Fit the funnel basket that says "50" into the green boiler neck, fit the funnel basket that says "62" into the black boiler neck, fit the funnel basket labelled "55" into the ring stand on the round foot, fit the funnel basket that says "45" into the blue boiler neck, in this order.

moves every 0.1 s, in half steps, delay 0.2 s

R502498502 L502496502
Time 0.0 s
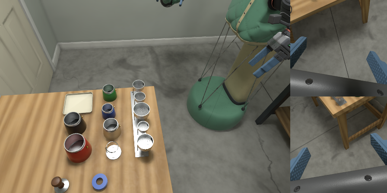C552 R534622496475561425404496528110e550677626 L595614369448584483534538586110e748567353

hold
L500498502
L496502500500498500500
L492504497502494500500e480512482
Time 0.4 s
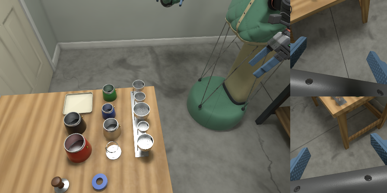C552 R534622496475561425404496528110e550677626 L595614369448584484534538586110e747567352

L490506495502494500500e476518479
L487508493502492500500e470518477
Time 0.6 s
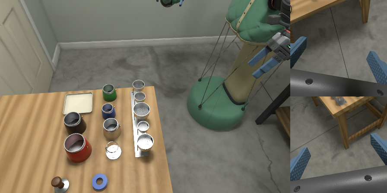C552 R534622496475561425404496528110e550677626 L594615368448584483533537587110e746568351

L483510490504490500500e467524472
L479514490504488500500e461526470
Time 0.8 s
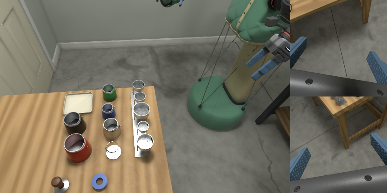C552 R534622496475561425404496528110e550677626 L592616367449584482530537588110e744570349

L475516489504486502500e457528469
L469520489504486502500e449532466
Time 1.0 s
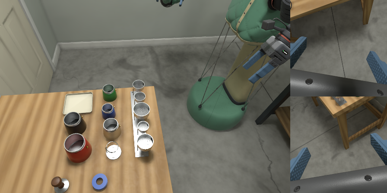C552 R534622496475561425404496528110e550677626 L591617366449584482527535590110e742571348

L467520486504484500500e446534464
L463522486504482500500e438536463
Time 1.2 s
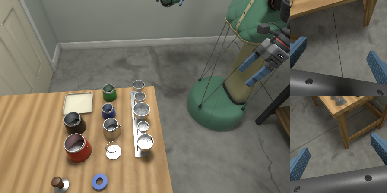C552 R534622496475561425404496528110e550677626 L587620364450584481522534591110e739574345

L459526487504480502500e436540463
L457528489504480502500e430544464
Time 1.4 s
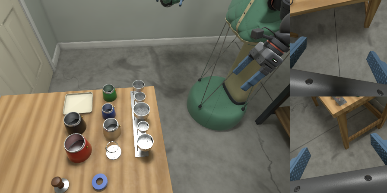C552 R534622496475561425404496528110e550677626 L582623362451585479515532594110e731579340

L453528491504478502500e426546464
L449530492504478502500e421546465
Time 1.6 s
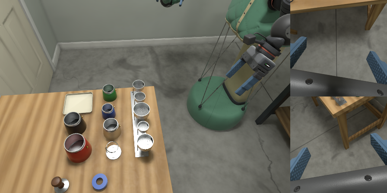C552 R534622496475561425404496528110e550677626 L578626361452585477509531595110e728581338

L444532496504476504500e413544468
L442530498502476504500e413542470
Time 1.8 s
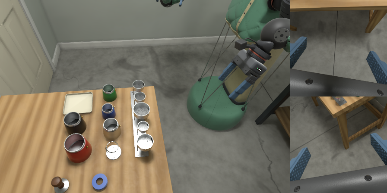C552 R534622496475561425404496528110e550677626 L573629360453585475501529596110e720586335

L442532500501476506500e412546474
L439530505501476506500
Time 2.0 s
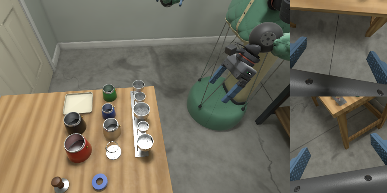C552 R534622496475561425404496528110e550677626 L565634359455584471490527596110e708592330

L437528509501474508500
L434530513501474508500
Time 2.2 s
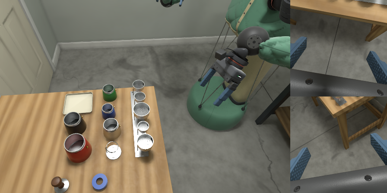C552 R534622496475561425404496528110e550677626 L558638359456584468480526594110e699597328

L434528515499474510500
L434526519499474510500e396540493
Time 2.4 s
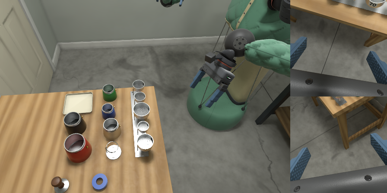C552 R534622496475561425404496528110e550677626 L550641360457583464470525592110e689601326

L433524523499476512500
L435518525496476514500
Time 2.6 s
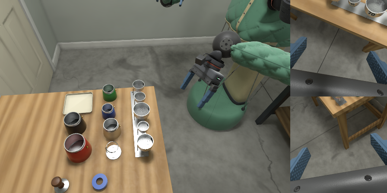C552 R534622496475561425404496528110e550677626 L543645362458581459460524589110e678605326

L438520529496476514500e403530505
L440516534496478514500
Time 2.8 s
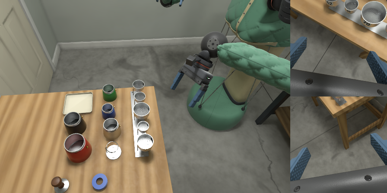C552 R534622496475561425404496528110e550677626 L535648364458579455451522584110e668609326

L442510534496480514500
L444512536496480516500e410526516
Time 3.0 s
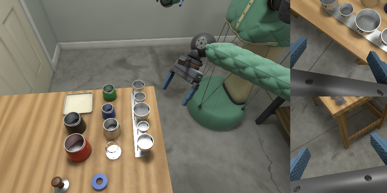C552 R534622496475561425404496528110e550677626 L529650367458576450443520580110e658611327

L446508536496482518500e415524519
L449504539496484518500e417518521
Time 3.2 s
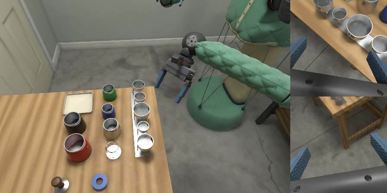C552 R534622496475561425404496528110e549677626 L522652371458573446436518575110e649614329

L456504537496484516500e423518522
L458502538496486516500e429520522
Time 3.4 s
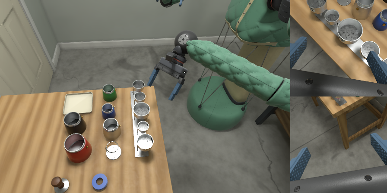C552 R534622496475561425404496528110e550677626 L518652374457570444432515571110e645615330

L464500536496488514500e435518523
L468500533498488514500e441514522
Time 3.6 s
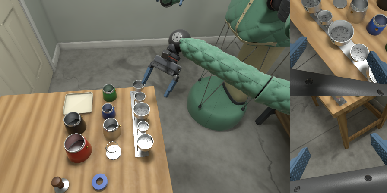C552 R534622496475561425404496528110e550677626 L511653379456566439426511566110e634618333

L470498531498490514500e447512520
L475496529497492512500e452506519
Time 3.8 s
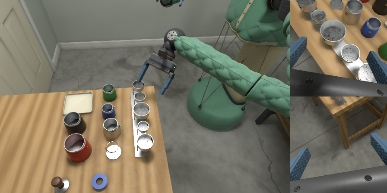C552 R534622496475561425404496528110e550677626 L508654382455564437422507562110e628619335

L479496526497494510500
L481496522499494510500
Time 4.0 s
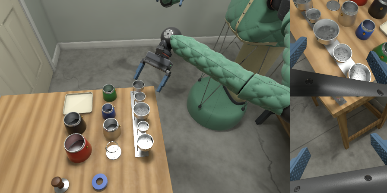C552 R534622496475561425404496528110e550677626 L505654385455561435420504560110e624619337

L488496519499496508500
L493494513500498504500
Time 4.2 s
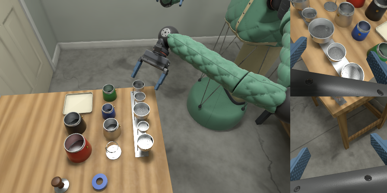C552 R534622496475561425404496528110e550677626 L502654388454559434419502558110e620620338

L497496508500498502500
hold
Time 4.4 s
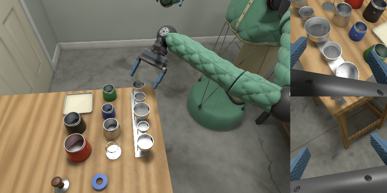C552 R534622496475561425404496528110e549677626 L501654389454558433418500557110e619620339

hold
hold
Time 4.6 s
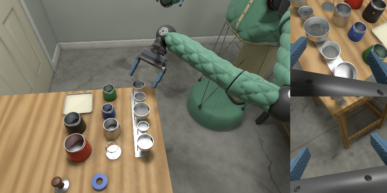C552 R534622496475561425404496528110e549677626 L501654389454558433418500557110e618621339

hold
hold
L502494504
L503492506
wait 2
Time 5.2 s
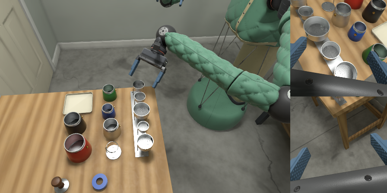C552 R534622496475561425404496528110e550677626 L501653389454558433418500557110e618621339

L500498500500500502460
L499508492500500502460
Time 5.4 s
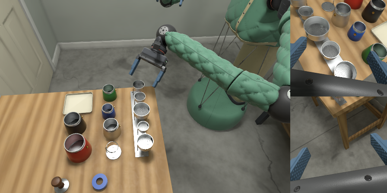C552 R534622496475561425404496528110e550677626 L501653390454558433418500557110e618621339

L500518486498500500460
L498522482498500500473e500502500
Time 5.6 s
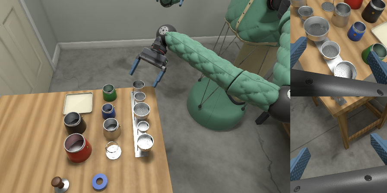C552 R534622496475561425404496528110e549677626 L501654389453558433418500557097e619621339

L498522482
L498522482
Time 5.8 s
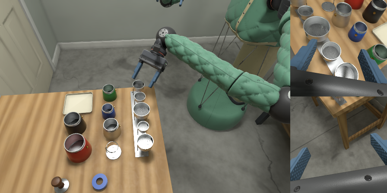C552 R534622496475561425404496528110e549677626 L501656387453557433418500557060e619621339

L498524484
L498528486
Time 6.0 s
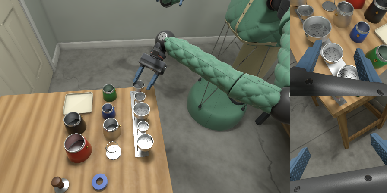C552 R534622496475561425404496528110e549677626 L500659385453557432418500557060e621621338

L497530488
L497530490
